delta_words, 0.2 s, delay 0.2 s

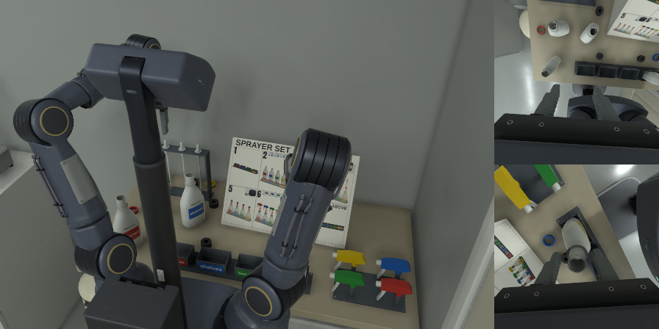R 126 852 896, -1 100 0, -66 0 -76, 52. L -260 614 1066, 0 100 0, 97 0 -24, 53. Base. Camera 1891, 0 57 82, 100 1 0

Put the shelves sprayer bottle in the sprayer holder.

R up 15 tipaway 0 L right 4 down 12 away 6 ccw 1 close 1 B500500500
